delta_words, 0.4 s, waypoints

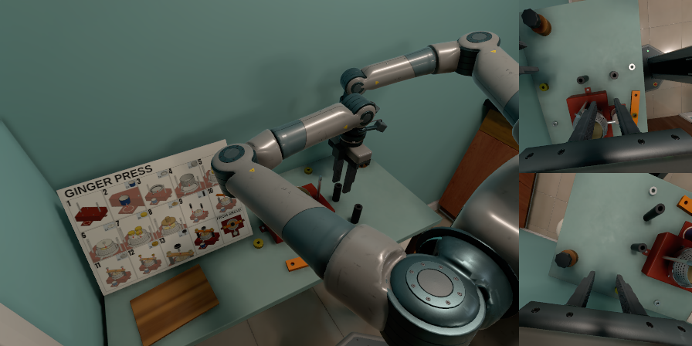R 275 695 867, 0 100 0, -80 0 -60, 50. L 225 664 652, -1 100 0, 42 0 -91, 41. Base. Camera 841, -3 68 73, 100 4 0

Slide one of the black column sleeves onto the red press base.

R right 0 tipaway 0 L right 70 down 68 near 9 tipaway 0 B500500500
